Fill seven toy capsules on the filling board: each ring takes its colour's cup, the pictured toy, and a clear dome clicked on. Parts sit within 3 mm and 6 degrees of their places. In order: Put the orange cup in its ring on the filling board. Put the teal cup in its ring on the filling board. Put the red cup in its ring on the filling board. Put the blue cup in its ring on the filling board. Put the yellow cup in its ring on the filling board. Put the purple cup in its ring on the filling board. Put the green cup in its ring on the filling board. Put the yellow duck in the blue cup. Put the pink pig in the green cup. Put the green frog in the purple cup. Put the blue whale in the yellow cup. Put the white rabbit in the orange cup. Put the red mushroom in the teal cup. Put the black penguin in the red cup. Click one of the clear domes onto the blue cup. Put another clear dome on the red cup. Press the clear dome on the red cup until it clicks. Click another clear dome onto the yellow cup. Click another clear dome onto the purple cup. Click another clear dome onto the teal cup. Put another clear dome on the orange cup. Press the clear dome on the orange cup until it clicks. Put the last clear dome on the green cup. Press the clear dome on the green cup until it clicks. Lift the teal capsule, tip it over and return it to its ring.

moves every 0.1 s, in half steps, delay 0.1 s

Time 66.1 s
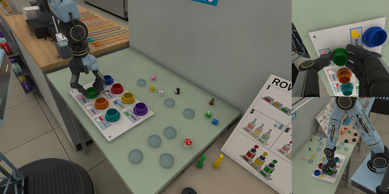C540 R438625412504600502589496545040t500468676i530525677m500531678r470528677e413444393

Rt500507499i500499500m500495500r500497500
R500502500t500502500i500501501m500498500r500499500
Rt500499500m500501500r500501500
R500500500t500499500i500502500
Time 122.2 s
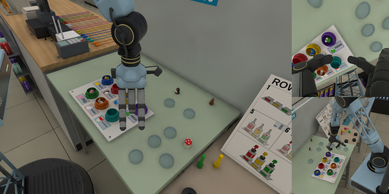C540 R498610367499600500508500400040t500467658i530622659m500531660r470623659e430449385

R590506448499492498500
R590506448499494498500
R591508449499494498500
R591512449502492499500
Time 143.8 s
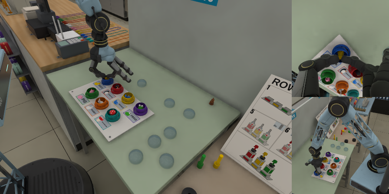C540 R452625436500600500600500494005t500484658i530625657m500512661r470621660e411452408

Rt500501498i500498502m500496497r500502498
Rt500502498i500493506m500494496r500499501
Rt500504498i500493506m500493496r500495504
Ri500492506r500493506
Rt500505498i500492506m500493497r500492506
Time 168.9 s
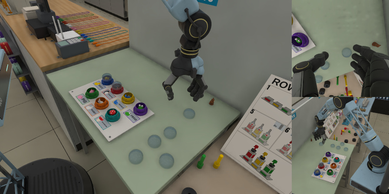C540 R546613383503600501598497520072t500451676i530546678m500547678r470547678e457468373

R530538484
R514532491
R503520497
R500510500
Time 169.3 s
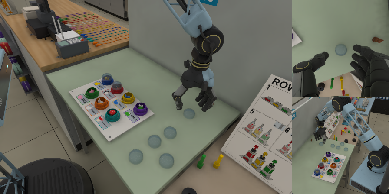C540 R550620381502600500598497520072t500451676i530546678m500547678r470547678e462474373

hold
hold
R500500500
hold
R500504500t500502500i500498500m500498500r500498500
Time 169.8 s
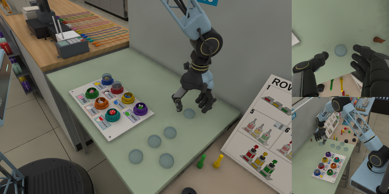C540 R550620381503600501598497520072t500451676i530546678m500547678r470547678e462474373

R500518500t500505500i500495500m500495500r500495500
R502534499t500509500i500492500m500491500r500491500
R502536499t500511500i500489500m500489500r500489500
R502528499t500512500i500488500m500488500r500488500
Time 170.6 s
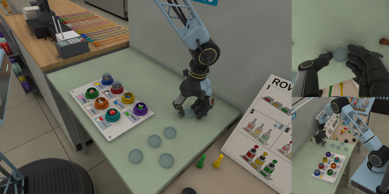C540 R550628381503600501598497520045t500465676i530532678m500533678r470531678e466479373

R500504500t500506499i500497500m500494499r500497500
Rt500505499r500498500
hold
hold
hold
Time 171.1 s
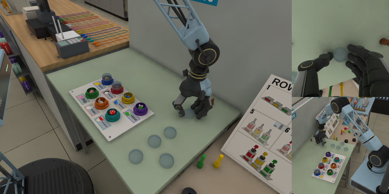C540 R551629381503600501598497520043t500466676i530529678m500532678r470529678e466479373

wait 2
R500494500
R498486501
R494470502
R486454502
R467442509t500504500i500499500r500498500
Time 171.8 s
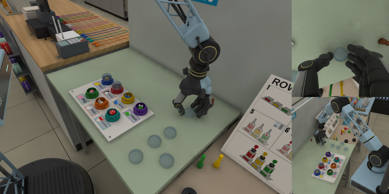C540 R549623381503600501598497520035t500469675i530529678m500528678r470529678e463475373

R445442518t500504500i500498500m500498500r500497500
R430452525t500500501r500498500
R451474516t500500501i500499500r500500501
Rt500498501m500501500r500501500
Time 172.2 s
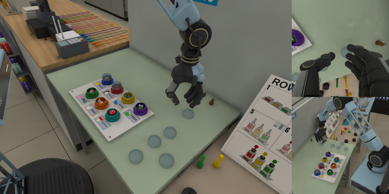C540 R538613385504600501598496520032t500472675i530527678m500526678r470527678e452463374

Rt500501500m500500501r500499500
R502500499t500501500r500499500
hold
R504498499t500497500i500503500m500503499r500503500
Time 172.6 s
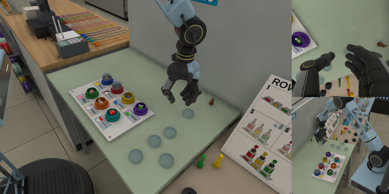C540 R537613385503600500598497520032t500471676i530527678m500527679r470527678e452463374

R513494496t500493500i500506500m500507499r500507500
R525492492t500490500i500509500m500510500r500510500
R542500486t500488500i500511500m500511500r500511500
R551516483t500488500i500511500m500511500r500511500
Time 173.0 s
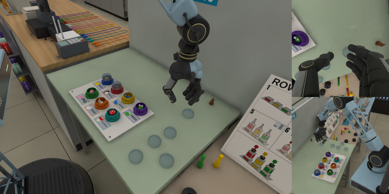C540 R541612383503600500598497520046t500464676i530534678m500534678r470534678e455466373

R546530485t500489500i500511500m500511500r500511500
R532534489t500492500
R518530496r500504500
R508522499
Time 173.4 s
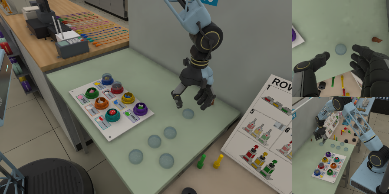C540 R550619381502600500598498520070t500453676i530546678m500546678r470546678e462473372

R502512499
R499506498
hold
hold
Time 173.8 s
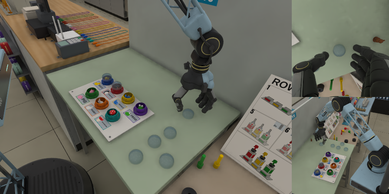C540 R550621381503600501598497520071t500452676i530546678m500546678r470546678e462474372

R498500501
hold
R498506501t500503500i500498500m500498500r500498500
R496522499t500506500i500494500m500494500r500494500
R493534498t500509500i500491500m500491500r500491500
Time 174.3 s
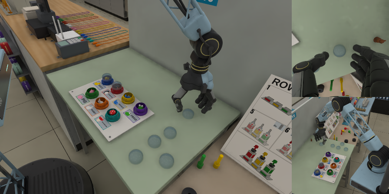C540 R550624381503600500598497520065t500455676i530543678m500543678r470543678e463475373

R496534499t500511500i500489500m500489500r500489500
R498526501t500512500i500488500m500488500r500488500
R500518500t500512500i500488500m500488500r500488500
R500510500t500503500i500499500m500499500r500498500
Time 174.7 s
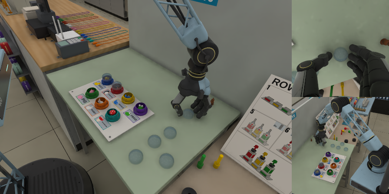C540 R549629381503600500598497520044t500465676i530531678m500532678r470531678e465478373

Rt500504499i500500499m500499500r500500499
Ri500502500m500498499
Rt500506499i500497500m500494499r500497500
R499504498t500505499r500497500
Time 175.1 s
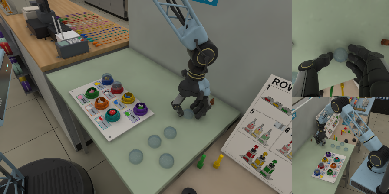C540 R549629381503600501598497520043t500467676i530531678m500533678r470530678e465478373

hold
Rt500504499
hold
R498502501
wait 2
R500496500
R498486501
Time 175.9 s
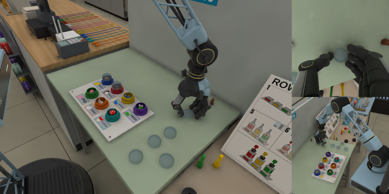C540 R549628381503600501598497520042t500468676i530528678m500533678r470528678e465478373

R494470502
R488454502
R470442510
R447442517
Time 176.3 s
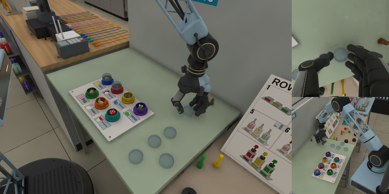C540 R546620381503600501598497520042t500468676i530528678m500533678r470528678e460471373

R428450523
R416460525
R411470529
R409478530m500494499
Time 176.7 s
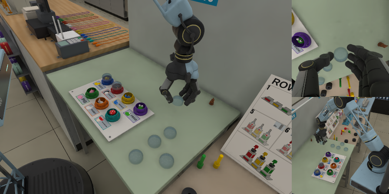C540 R531611386504600501598496520041t500468675i530528678m500532678r470528678e447458375

R407484530
R407490530
R407494530r500499500
R407500530
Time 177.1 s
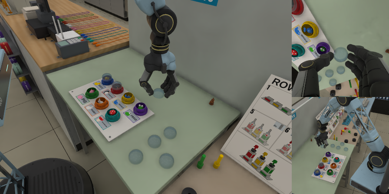C540 R508608393504600501598496520041t500468675i530528678m500532678r470528678e435449377

R407504530
R409508530
R422514525
R439518520
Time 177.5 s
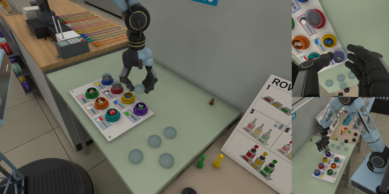C540 R489610399504600500598496520041t500468675i530528678m500532678r470527678e425445380

R458520514
R475520508
R489516504
R496510501
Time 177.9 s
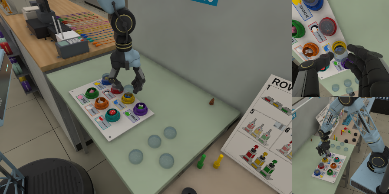C540 R483614401503600500598497520041t500468675i530528678m500532678r470527678e425445382

hold
hold
hold
R500510500
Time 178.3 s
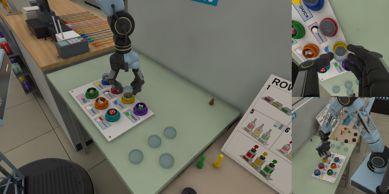C540 R483615402503600500598497520041t500468676i530528678m500532678r470527678e425445383

R500522500
R500522500
R500516500
R498512501
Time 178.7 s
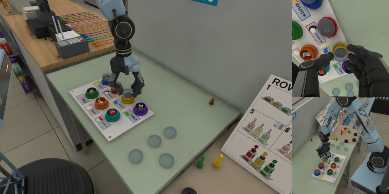C540 R483619402503600500598497520041t500468676i530528678m500532679r470527678e428448384

R500512500
R500514500
R500514500i500499500
Rm500495499
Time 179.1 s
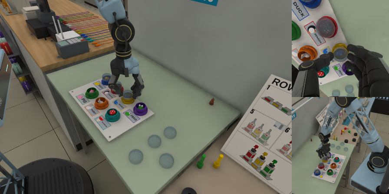C540 R482621402503600500598497520040t500468675i530528678m500531678r470527678e430449384

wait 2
R500504500t500502500m500497500
R500498500t500499500m500499500
R500498500i500501500m500501500r500501500
R500498500t500499500i500502500
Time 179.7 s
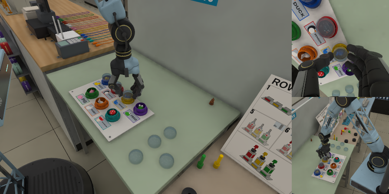C540 R482620402503600500598497520041t500467675i530527678m500532678r470527678e429449384

R500494500t500499500m500501500r500502500
R500486500t500498500i500502500m500502500r500502500
R500474500t500495500i500507500m500505500r500507500
R501464497t500491500i500511500m500508500r500511500
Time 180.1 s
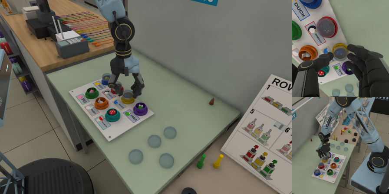C540 R483618402503600500598497520044t500466675i530530678m500533678r470529678e427447383

R512462486500506500500t500488500i500513500m500511500r500513500
R526466470500512500500t500488500i500512500m500511500r500513500
R545472452500518500500m500507500
R560480438500522500500
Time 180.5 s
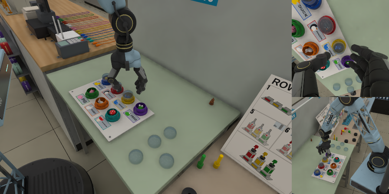C540 R488610396503600500599497512069t500453675i530545678m500546678r470545678e425444379

R568488430500522500500
R567494428500522500500
R567500428500522500500
R567504428500522500500
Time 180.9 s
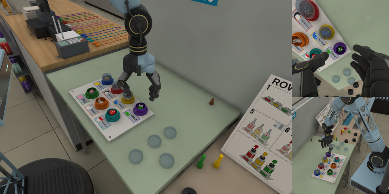C540 R501608382503600500600497498072t500451675i530546678m500546678r470546678e432446373

R568508430500522500500e542524486
R566512430500522500500
R566518430499522498500
R562526432499520498500
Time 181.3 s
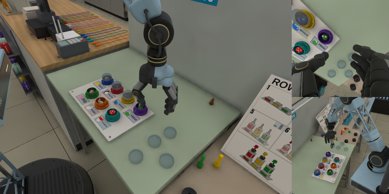C540 R515610367502600500598498481072t500451675i530546678m500546678r470546678e442452369

R551532443499518498500
R539534458499514498500
R525532475
R513528487
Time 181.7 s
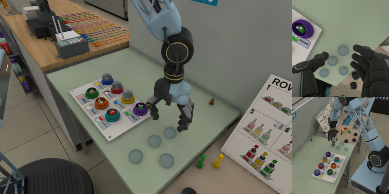C540 R526617356503600499595497469072t500451675i530546678m500546678r470546678e451460366

R504518494
R502508499
R500502500
hold
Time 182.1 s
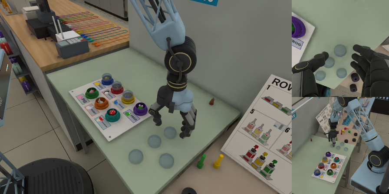C540 R527621355503600499595497469072t500451675i530546678m500546678r470546678e453461366

hold
hold
R498518501t500503500i500497500m500497500r500497500
R498536501t500507500i500493500m500493500r500493500
R499538498t500510500i500490500m500490500r500490500
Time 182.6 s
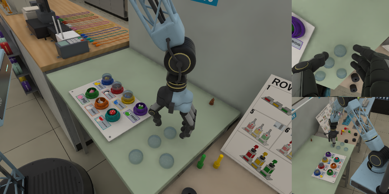C540 R527624355503600499595497469067t500453675i530544678m500544678r470544678e455463366

R499528498t500512500i500489500m500488500r500489500
R500518500500502500500t500511500i500488500m500488500r500488500
R500512500t500511500i500489500m500489500r500489500
Rt500501500i500499500m500499500r500499500
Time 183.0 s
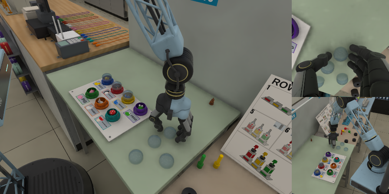C540 R527629355503600499595497469045t500464676i530530678m500533678r470530678e458466366

Rt500503499i500502500m500498499r500502500
Rt500502499
Rt500505499i500498500m500495499r500498500
hold
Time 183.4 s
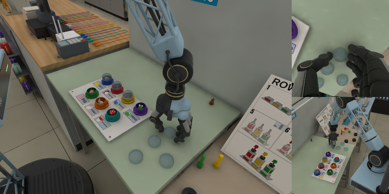C540 R527629355503600499595497469045t500465675i530531678m500533678r470532678e458466366

hold
R500496500
R498486501
R495468504
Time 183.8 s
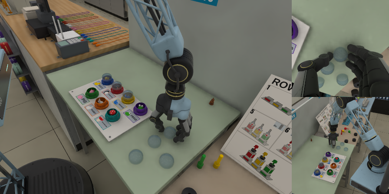C540 R526627355503600499595497469044t500466675i530529678m500533678r470529678e457465366

R490450509
R475440527
R457440543
R443450558m500493499
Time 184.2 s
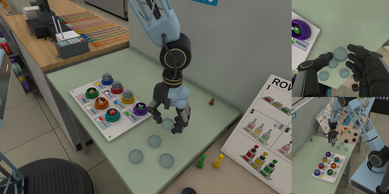C540 R521616360503600499595497469044t500466675i530529678m500533678r470529678e447456369

R434464568
R429480573
R429492573
R437502565
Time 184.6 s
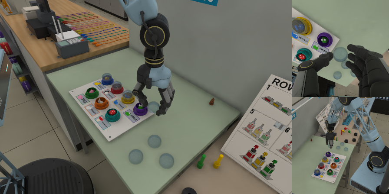C540 R506611375503600499595496469043t500466675i530529678m500533678r470529678e435449376

R450508552
R466514536
R480516523
R489512510
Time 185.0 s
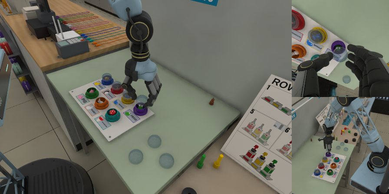C540 R498614384503600499595497468043t500466675i530529678m500533678r470529678e431448381

R495508504
hold
hold
hold
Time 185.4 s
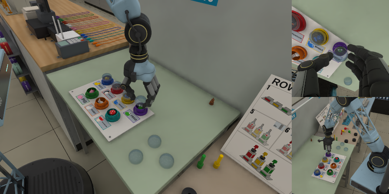C540 R498614385503600499595497469044t500466675i530529678m500533679r470529678e432449381

hold
R499514498
R499524496
R499526498
R501518497
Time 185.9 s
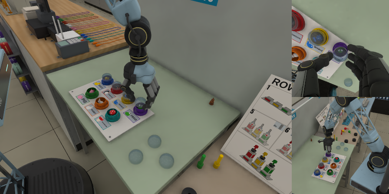C540 R497618384503600499595497469044t500466675i530529678m500533679r470529678e435451382

R499514498
R500512500
R500512500
R500512500
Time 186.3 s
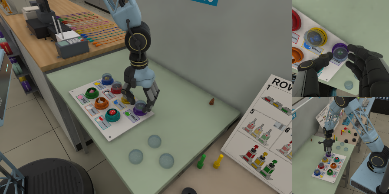C540 R498621384503600499595497469044t500465675i530529678m500533678r470529678e436452382

R500512500
hold
hold
R500504500i500499500m500495500
R500500500t500501500i500499500m500498500
